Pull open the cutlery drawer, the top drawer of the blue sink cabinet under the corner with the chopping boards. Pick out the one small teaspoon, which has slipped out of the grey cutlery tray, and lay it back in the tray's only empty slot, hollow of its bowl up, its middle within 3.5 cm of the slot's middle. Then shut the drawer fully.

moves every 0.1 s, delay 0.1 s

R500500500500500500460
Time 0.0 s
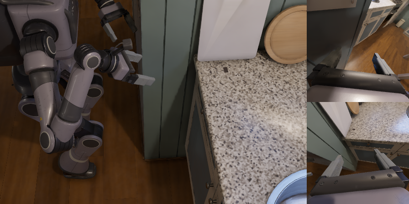C553 R496711440572561534541502409094e427736390 L475747516552551431426486434094e443748620

R502503502501498498460
R506508505502495496460
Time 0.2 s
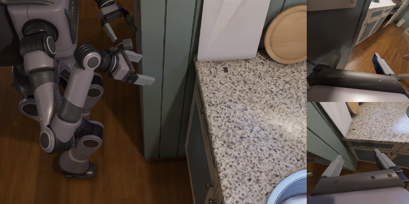C553 R496711440572560534541502409094e427736390 L475747516552551431426486434094e443748620

R512516507503493493462
R517524508504491490500
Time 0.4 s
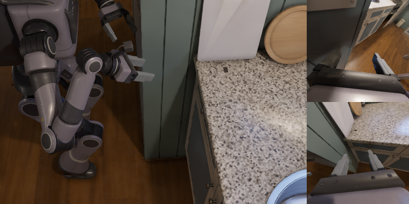C553 R498713441573557538545502411054e427740392 L475747516552551431426486434094e443748620

R520532505505492487500
R521539498505497485500
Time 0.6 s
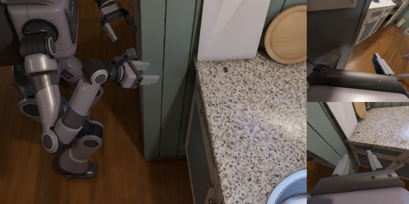C553 R503722443575546547553501415054e422755402 L475747516552551431426486434094e443748620

R519544490502503487500
R517547485499507490500
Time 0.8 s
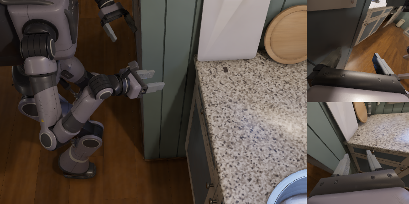C553 R507731441581537547551497414051e414764411 L475747516552551431426486434094e443748620

R515548484498509494500
R515550485497511498500
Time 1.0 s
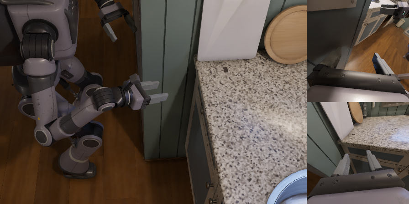C553 R511742437585533540545494411051e408769419 L475747516552551431426486434094e443748620

R519550491497511503500e493513526
R524547498498510507500e508511523
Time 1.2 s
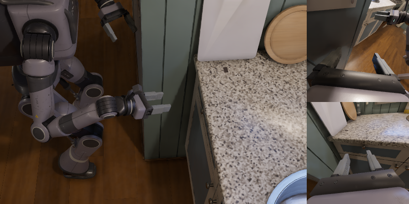C553 R515753435588535532537492407051e406771424 L475747516552551431426486434094e443748620

R531536504499510510500e526507518
R537521509501509513500e544503514
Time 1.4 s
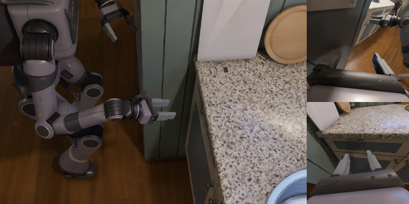C553 R522762436587542526531494405051e411773428 L475747516552551431426486434094e443748620

R535507509502508512500
R526498505501507509500
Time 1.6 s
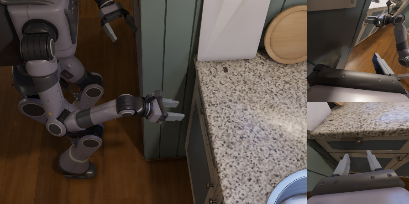C553 R530764438584549521525498403051e421773431 L475747516552551431426486434094e443748620

R514495502501504505500
hold
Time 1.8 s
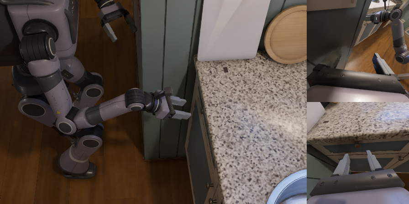C553 R534763439583553519522500402051e427772432 L475747516552551431426486434094e443748620

hold
R501501500
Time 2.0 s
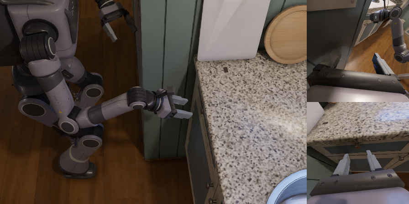C553 R534763439583553519522500402051e427772432 L475747516552551431426486434094e443748620

R508504501
R516508503
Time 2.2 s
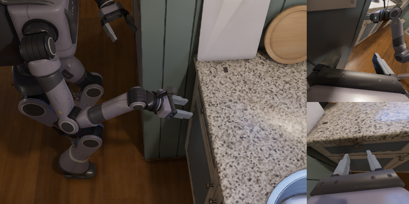C553 R535763439583553519522500402051e428772432 L475747516552551431426486434094e443748620

R521510504
R522511505
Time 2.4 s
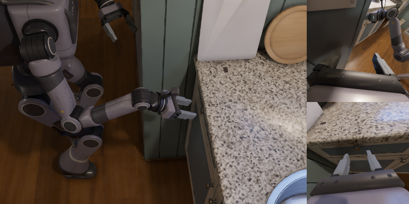C553 R539765439583553519522500402051e430771432 L475747516552551431426486434094e443748620

R520511505
R517510503499501500500
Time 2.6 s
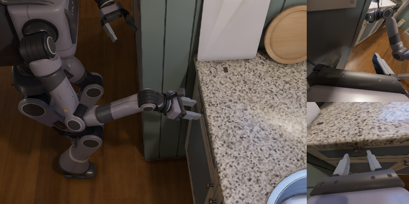C553 R544768441583553519522500402051e433771434 L475747516552551431426486434094e443748620

R514509502
R512507502500500500500
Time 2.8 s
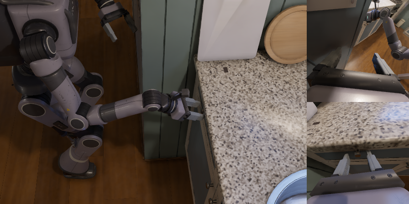C553 R548770441583553518521499402051e436770435 L475747516552551431426486434094e443748620

R507504502
hold
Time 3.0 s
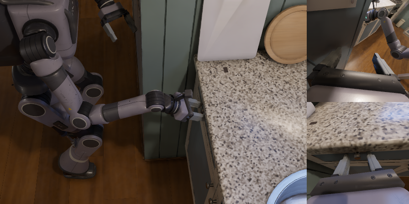C553 R550771442583553518522499402051e437770435 L475747516552551431426486434094e443748620

hold
hold
R500500500500500500460
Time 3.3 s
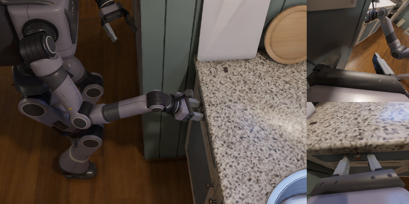C553 R550771442583553518522499402051e437769435 L475747516552551431426486434094e443748620

R500500500500500500460
R500500500500500500460
hold
R500500500500500500460
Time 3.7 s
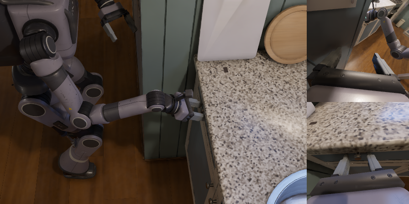C553 R550771442583553518522499402040e437770435 L475747516552551431426486434094e443748620

hold
R499500499
R494500499
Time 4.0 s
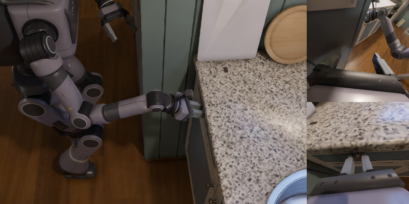C553 R550771442583553518522500402025e437770435 L475747516552551431426486434094e443748620

R487500498
R477500497500500500500
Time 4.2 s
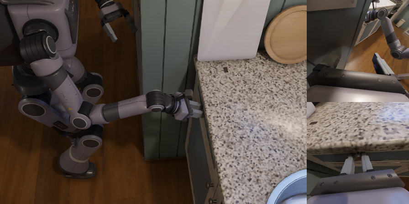C553 R549771442583553518522500402025e437770435 L475747516552551431426486434094e443748620

R466500497500499500500
R458500496500499498500
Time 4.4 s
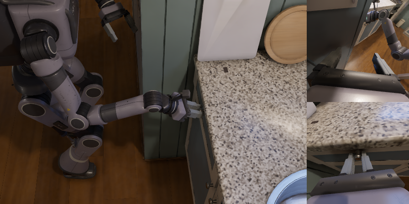C553 R544771442583552518521500402025e430772434 L475747516552551431426486434094e443748620

R455500496501498496500
R452500496501498495500
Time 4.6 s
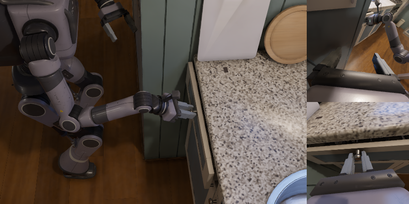C553 R537771441584551518521500402025e425773434 L475747516552551431426486434094e443748620

R449500495500497495500
R449500495500497495500
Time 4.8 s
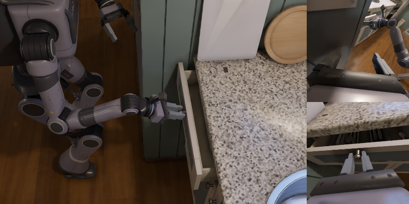C553 R523771440586547520522501403025e407774432 L475747516552551431426486434094e443748620

R449501496500497494500
R449501496500497494500
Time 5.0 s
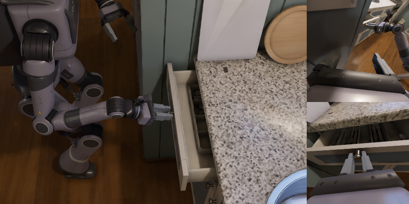C553 R512771439588543522524501403025e393773432 L475747516552551431426486434094e443748620

R449501496501497495500
R449501496501497495500
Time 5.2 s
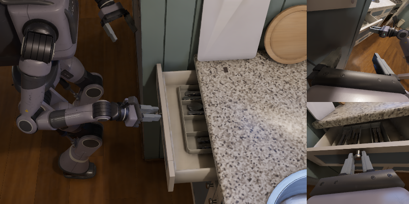C553 R504771438589539523525500403025e386771432 L475747516552551431426486434094e443748620

R449501496500497495500
R449501497500497495500
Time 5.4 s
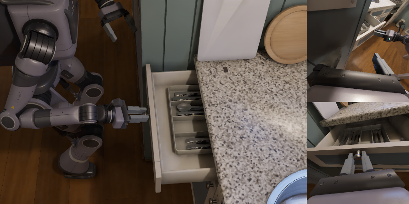C553 R490771437591534525526501404025e366759430 L475747516552551431426486434094e443748620

R449501497501497495500
R450501497501498496500
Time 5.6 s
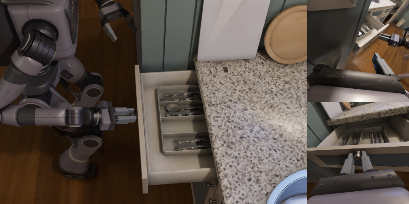C553 R479771436592529526527500404025e354747429 L475747516552551431426486434094e443748620

R453501497501498496500
R460501498501498496500
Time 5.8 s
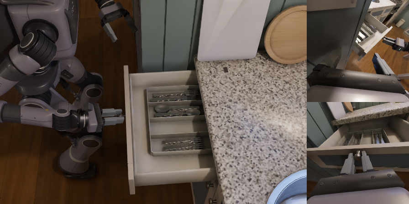C553 R468771435593526527528500404025e347742439 L475747516552551431426486434094e443748620

R468501498501498497500
R477501499500498498500
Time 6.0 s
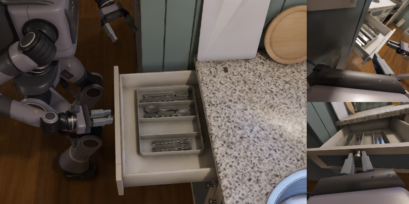C553 R460771435593523528529500404025e344740448 L475747516552551431426486434094e443748620

R485501499500499499500
R492501500500499499500
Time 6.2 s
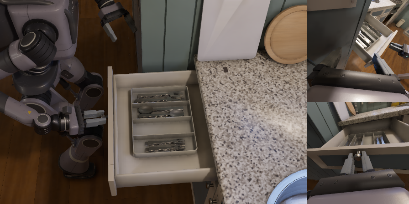C553 R456771434593521529529500404025e343739452 L475747516552551431426486434094e443748620

hold
hold
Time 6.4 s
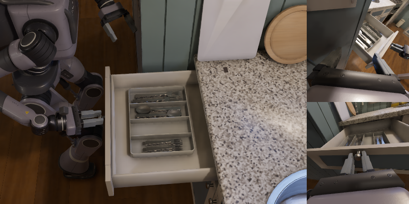C553 R455770434593521529530500404025e343739452 L475747516552551431426486434094e443748620

hold
R500500500500500500500
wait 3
R500500500500500500510
R500500500500500500508
hold
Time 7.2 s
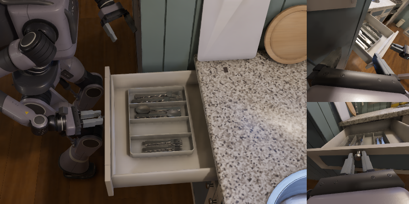C553 R455770434593521529530500404025e343739452 L475747516552551431426486434094e443748620

hold
hold
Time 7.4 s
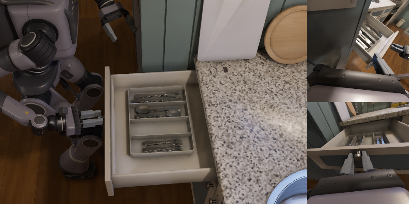C553 R455771434593521529530500404035e343739452 L475747516552551431426486434094e443748620

hold
R499496500
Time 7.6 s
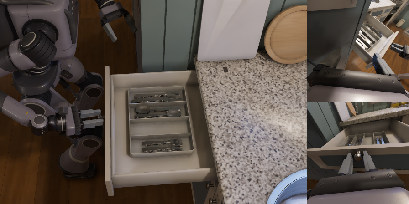C553 R455771434593521529529500404033e343739452 L475747516552551431426486434094e443748620

R498486500499499501500e498496504
R498476497499499503500e498496504
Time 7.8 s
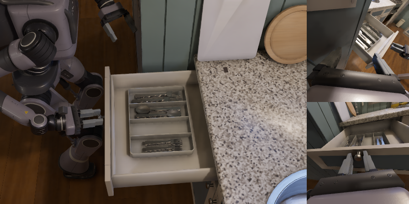C553 R454768434593521529530500405033e343738453 L475747516552551431426486434094e443748620

R502468489499500506500e499497494
R509468480499501510500e503502475
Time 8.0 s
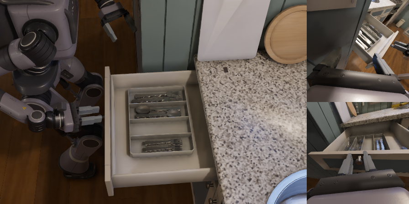C553 R454763433592524530530500405033e342737453 L475747516552551431426486434094e443748620

R518478471499501514500e511509451
R524489465500502517500e522514437
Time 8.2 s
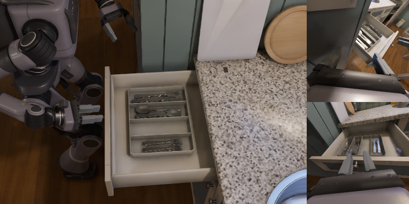C553 R457756428590533529530502405033e343737448 L475747516552551431426486434094e443748620

R526495462499503518500e533517436
R526497464499503518500e540516441
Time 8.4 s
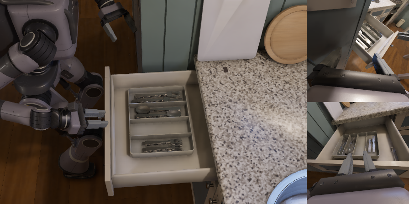C553 R464754418583548528528506404033e352742427 L475747516552551431426486434094e443748620

R526499466499504517500e545510445
R525501469498504517500e547504450
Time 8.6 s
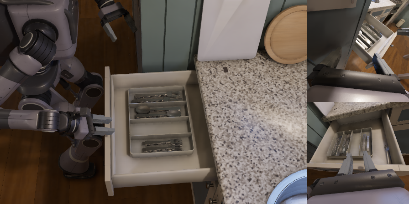C553 R470754410577559525525508404033e361744414 L475747516552551431426486434094e443748620

R524502472497503518500e545493453
R523502474497503518500
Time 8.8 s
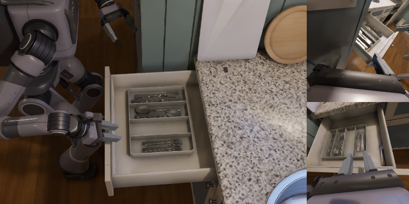C553 R475754404568570522522509403033e372743404 L475747516552551431426486434094e443748620

R522503477496503517500
R521505480496502517500
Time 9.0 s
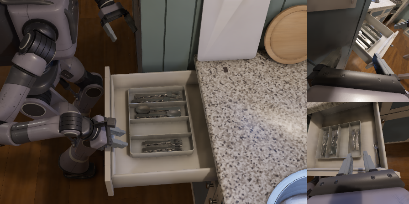C553 R480755398559579519519510402033e380737395 L475747516552551431426486434094e443748620

R520506483496502517500
R518508485495503517500
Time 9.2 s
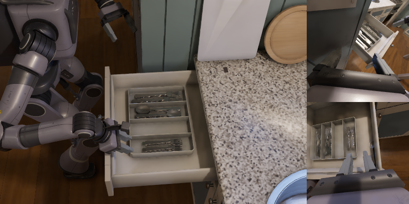C553 R483756395551585517517509402033e385734391 L475747516552551431426486434094e443748620

R515510488494503517500
R513514491494502517500
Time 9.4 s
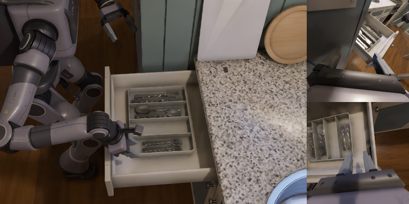C553 R487758392539591512513507401033e393726386 L475747516552551431426486434094e443748620

R510520496493502516500
R506527499492502514500e530476494
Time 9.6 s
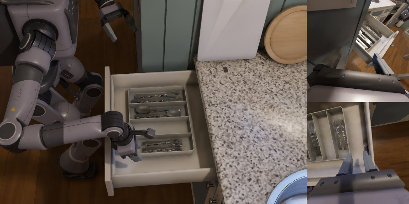C553 R490763391524597506511503401033e406716381 L475747516552551431426486434094e443748620

R503535501493502511500e525480497
R502539502496501507500e521486500
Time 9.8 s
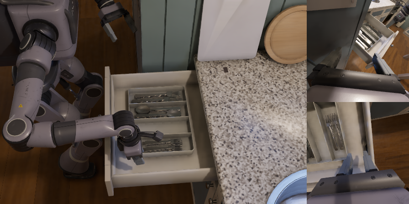C553 R491771391515599500509498400033e412711381 L475747516552551431426486434094e443748620

R501532501498501503500e512491500
R500520500e506496500
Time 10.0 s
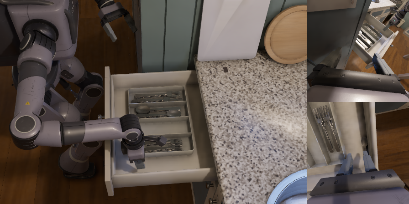C553 R491779391512599498508497400033e415709381 L475747516552551431426486434094e443748620

hold
R500502501
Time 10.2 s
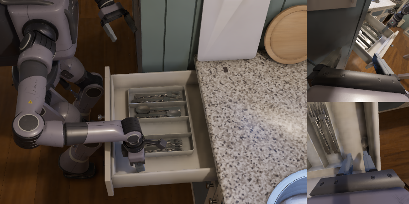C553 R491781391512599498508497400033e416709381 L475747516552551431426486434094e443748620

hold
R500500500
R500500500500499500467
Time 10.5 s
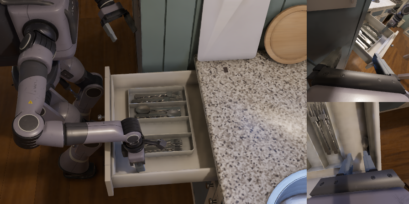C553 R491781391512599498508497400033e416709381 L475747516552551431426486434094e443748620

hold
hold
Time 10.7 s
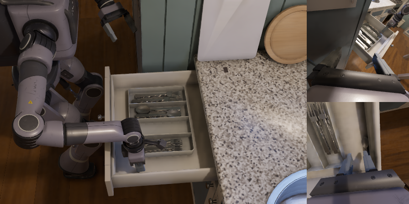C553 R491781391512599498509497400033e415709381 L475747516552551431426486434094e443748620

hold
hold
